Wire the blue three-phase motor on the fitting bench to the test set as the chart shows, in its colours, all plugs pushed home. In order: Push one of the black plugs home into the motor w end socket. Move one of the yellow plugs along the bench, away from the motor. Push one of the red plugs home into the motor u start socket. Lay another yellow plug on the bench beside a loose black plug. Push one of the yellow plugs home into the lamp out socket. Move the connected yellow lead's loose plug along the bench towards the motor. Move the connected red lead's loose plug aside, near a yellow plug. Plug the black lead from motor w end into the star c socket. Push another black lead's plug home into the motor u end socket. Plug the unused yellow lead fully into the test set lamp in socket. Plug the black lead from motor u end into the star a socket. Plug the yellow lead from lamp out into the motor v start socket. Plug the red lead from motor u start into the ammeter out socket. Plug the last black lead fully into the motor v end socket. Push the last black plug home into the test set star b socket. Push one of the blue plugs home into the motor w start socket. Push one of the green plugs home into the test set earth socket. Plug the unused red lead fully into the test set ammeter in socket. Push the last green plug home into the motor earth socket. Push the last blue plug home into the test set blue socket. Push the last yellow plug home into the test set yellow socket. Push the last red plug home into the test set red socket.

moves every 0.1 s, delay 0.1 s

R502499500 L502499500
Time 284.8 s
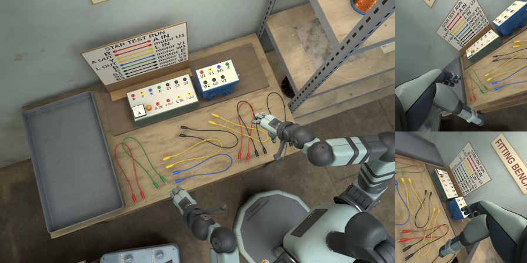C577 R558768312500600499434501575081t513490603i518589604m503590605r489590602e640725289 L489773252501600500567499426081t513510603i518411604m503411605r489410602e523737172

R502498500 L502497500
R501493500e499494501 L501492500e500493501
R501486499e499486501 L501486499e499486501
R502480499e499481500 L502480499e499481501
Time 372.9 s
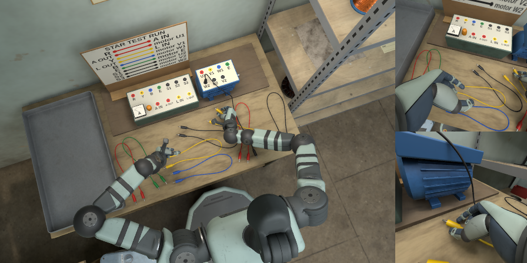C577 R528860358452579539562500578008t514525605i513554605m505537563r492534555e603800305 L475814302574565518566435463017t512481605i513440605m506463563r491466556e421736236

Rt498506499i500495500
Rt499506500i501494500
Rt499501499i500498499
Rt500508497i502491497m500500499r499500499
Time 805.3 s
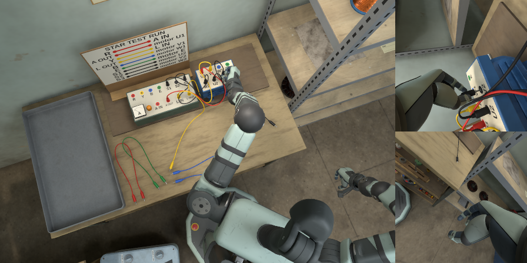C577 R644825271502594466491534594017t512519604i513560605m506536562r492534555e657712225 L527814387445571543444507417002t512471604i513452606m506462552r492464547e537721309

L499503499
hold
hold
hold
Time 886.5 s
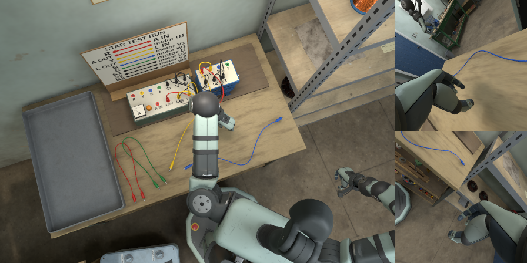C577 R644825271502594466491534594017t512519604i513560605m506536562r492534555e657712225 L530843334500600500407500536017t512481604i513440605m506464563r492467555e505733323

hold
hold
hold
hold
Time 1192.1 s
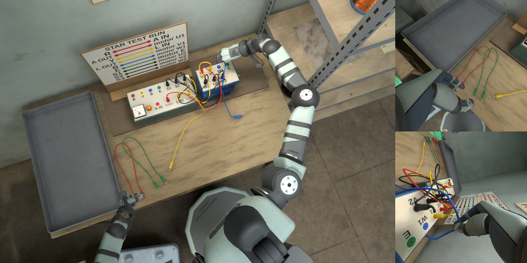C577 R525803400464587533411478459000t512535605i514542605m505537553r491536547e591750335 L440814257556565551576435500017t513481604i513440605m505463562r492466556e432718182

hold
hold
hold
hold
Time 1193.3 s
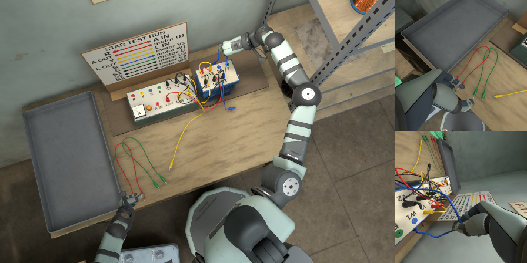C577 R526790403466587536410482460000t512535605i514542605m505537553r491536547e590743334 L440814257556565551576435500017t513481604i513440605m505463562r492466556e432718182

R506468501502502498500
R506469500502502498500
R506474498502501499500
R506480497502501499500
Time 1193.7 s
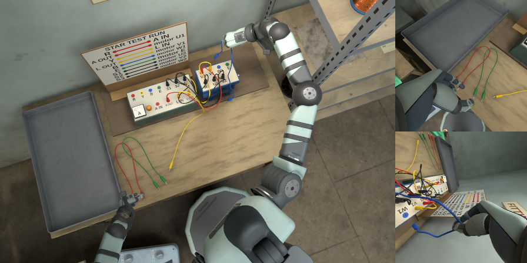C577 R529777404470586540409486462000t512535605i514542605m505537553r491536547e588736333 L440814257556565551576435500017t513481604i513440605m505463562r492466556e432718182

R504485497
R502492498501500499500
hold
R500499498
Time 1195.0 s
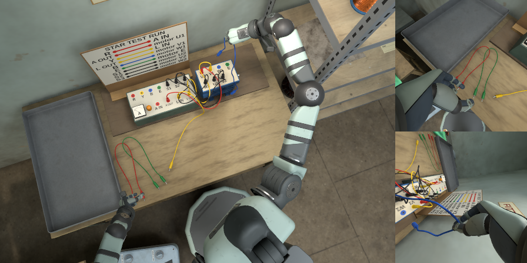C577 R530770403471586542408488462000t512535605i514542605m505537553r491536547e588733332 L440814257556565551576435500017t513481604i513440605m505463562r492466556e432718182

R512488488501505502500 L489501477498504505500
R517487478501507503500 L483501464497507508500
R519489469502509504500 L478501455496509510500
R518492465502509504500 L476502451495510511500
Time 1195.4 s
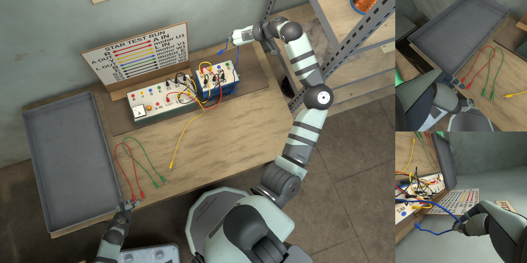C577 R535767399472585545406486468000t512535605i514542605m505537553r491536547e599736329 L435815249554571546580440497017t513481604i513440605m505463562r492466556e433718175

R516496465501509504500 L476503451495510511500
R514500466501509504500 L474503452495510511500
R514502466501509504500e521541483 L475503452495510510500
R514504465502509504500e520536480 L477504452495509510500e516499473
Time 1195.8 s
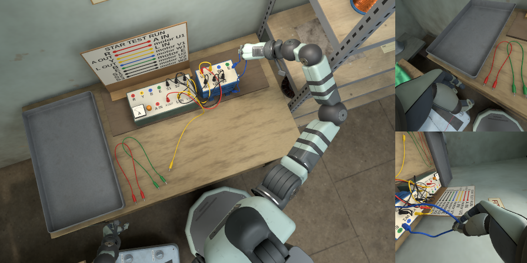C577 R542765385473582551404480481000t512535605i514542605m505537553r491536547e614755322 L425817227548582533588454488017t513481604i513440605m505463562r492466556e438720157

R514507464502509503500e519532478 L478503453495509511500e516486490
R512510465501509504500e518529475 L479502455495509511500e515475505
R511514468501509504500e518525472 L481502461495508509500e510477512
R508518473501508504500e516523471 L485502470496506507500e506486510
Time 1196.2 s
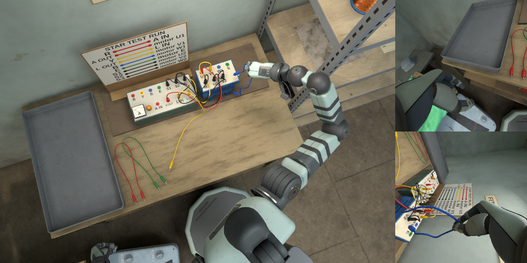C577 R548768370477579557403475495000t512535605i514542605m505537553r491536547e623770312 L414818207538590521592466478017t513481604i513440605m505463562r492466556e445714151

R505520477501507503500 L490502478498505505500e503491507
R503518484501505502500 L495501488
R501515489501504502500
R501509494
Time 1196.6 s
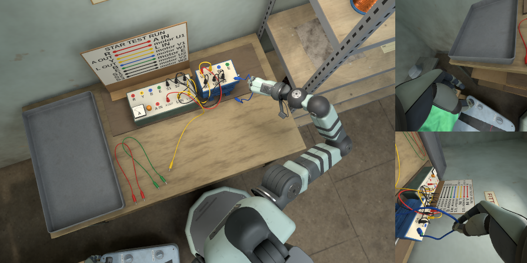C577 R551776360480576561405470505000t512535605i514542605m505537553r491536547e628779300 L409819197532593515592473472017t513481604i513440605m505463562r492466556e447710154

L501499500
hold
hold
hold
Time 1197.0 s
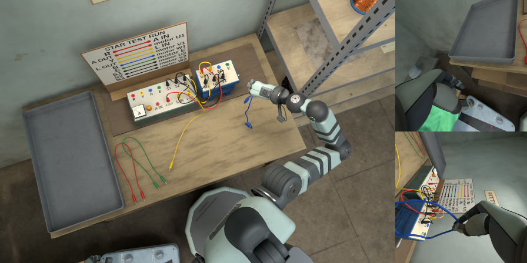C577 R551778359480576562405470507000t512535605i514542605m505537553r491536547e628782298 L409819197532593515592473473017t513481604i513440605m505463562r492466556e447710154

hold
hold
R501500500
R502500501
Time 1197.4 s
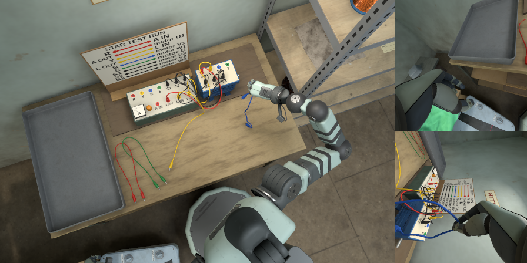C577 R551778359480576562405470507000t512535605i514542605m505537553r491536547e628782298 L409819197532593515592473473017t513481604i513440605m505463562r492466556e447710154

hold
R501500499
hold
hold
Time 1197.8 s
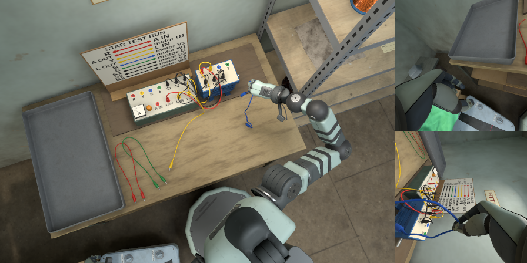C577 R551779359480576562405470507000t512535605i514542605m505537553r491536547e628782298 L409819197532593515592473473017t513481604i513440605m505463562r492466556e447710154

hold
hold
hold
hold
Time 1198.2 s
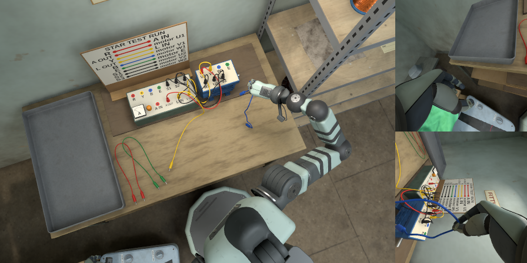C577 R551779359480576562405470507000t512535605i514542605m505537553r491536547e628782298 L409819197532593515592473473017t513481604i513440605m505463562r492466556e447710154

hold
hold
hold
hold
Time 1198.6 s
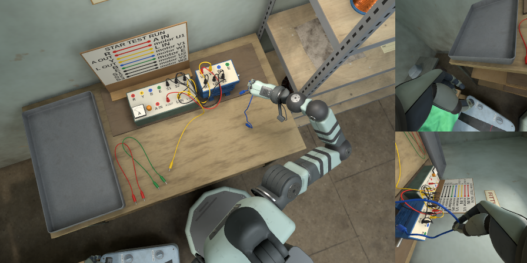C577 R551779359480576562405470507000t512535605i514542605m505537553r491536547e628782298 L409819197532593515592473473017t513481604i513440605m505463562r492466556e447710154

hold
hold
R500499499
R499499499 B500500499
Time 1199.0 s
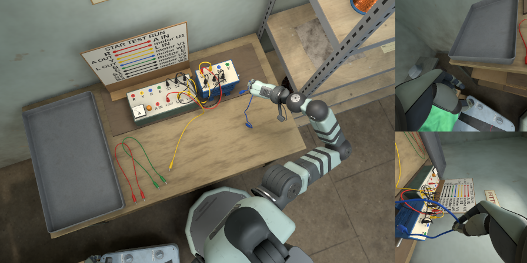C577 R551779359480576562405470507000t512535605i514542605m505537553r491536547e628782298 L409819197532593515592473473017t513481604i513440605m505463562r492466556e447710154

R497499499 B500500497
R496499499 B500499495
R494499498500499500500 B500499494
R493500499500498500500 B500499493
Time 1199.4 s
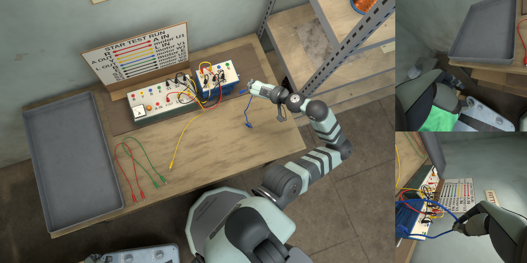C577 R551779359481576562405470508000t512535605i514542605m505537553r491536547e629781298 L409819198532593515592472472017t513481604i513440605m505463562r492466556e446710155

R492500499500498501500 B500499492
R490499498500498501500 B499498491
R488499498500498500500 B499498489
R487499498500497500500 B500498487
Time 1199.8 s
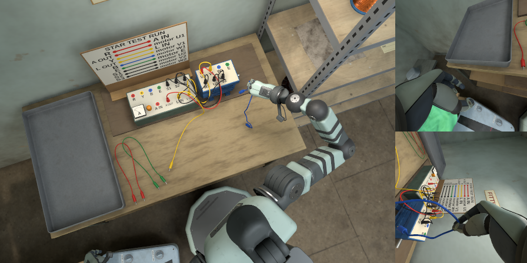C577 R551779359480576562405469507000t512535605i514542605m505537553r491536547e631780299 L409819202533593514591472469017t513481604i513440605m505463562r492466556e445710158

R485499498500497500500 B500498486
R483499498500497500500 B499498485
R482499498501497500500 B499497484
R482499497501496500500 B500497483
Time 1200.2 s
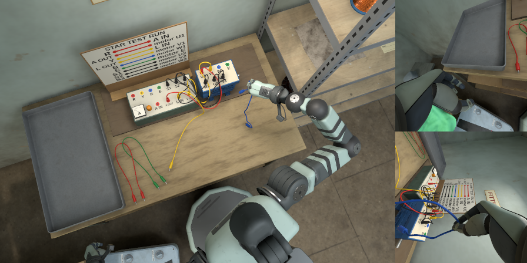C577 R550779359480576562405470507000t512535605i514542605m505537553r491536547e634776300 L410819209533593512590472465017t513481604i513440605m505463562r492466556e444710163

R481499497500496501500 B500497483
R480499498500496501500 B499497482
R478499498500496500500 B499497480
R478500497500496500500 B499497479
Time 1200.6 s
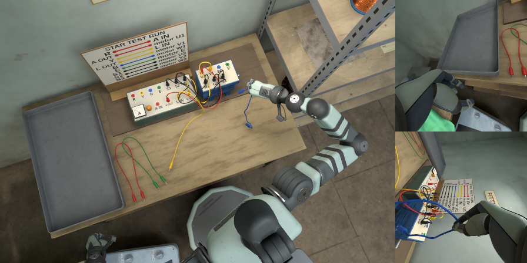C577 R550779359480576562405469507000t512535605i514542605m505537553r491536547e638772300 L411819217534593510588472460017t513481604i513440605m505463562r492466556e442710169

R477500497500496500500 B499497479
R476499497500495500500 B499496478
R475499497500495500500 B500496477
R475499497500495500500 B500497477
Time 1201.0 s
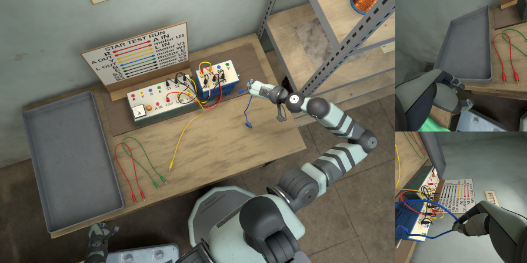C577 R550778359480576562405470507000t512535605i514542605m505537553r491536547e643765301 L413819227535593508585473455017t513481604i513440605m505463562r492466556e441710176

R474500497500495501500 B499497477
R473499496501495501500 B499496477
R474498496501495500500 B499496476
R474499497500495500500 B499496475
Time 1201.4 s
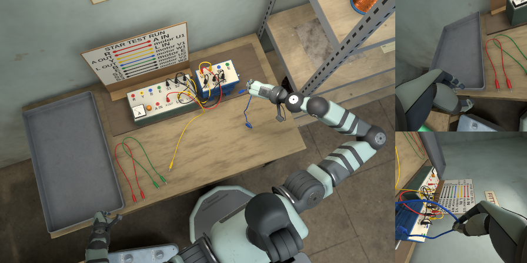C577 R550778359480576562405469506000t512535605i514542605m505537553r491536547e646757302 L415819237535593506581472449017t513481604i513440605m505463562r492466556e440710185

R473500497500495500500 B499496475
R473499497500495500500 B499496476
R473500497500495500500 B499496476
R473499496500495501500 B499496476
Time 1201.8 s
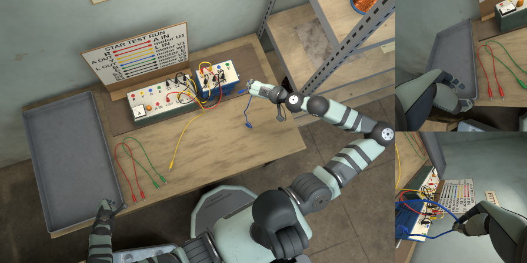C577 R550779359480576562405470507000t512535605i514542605m505537553r491536547e648748303 L419819248535593503577473443017t513481604i513440605m505463562r492466556e440710194

R474499496500495501500 B500496476
R475499497500495500500 B500496476
R474499497500496500500 B499497476
R475500497500496500500 B499497477
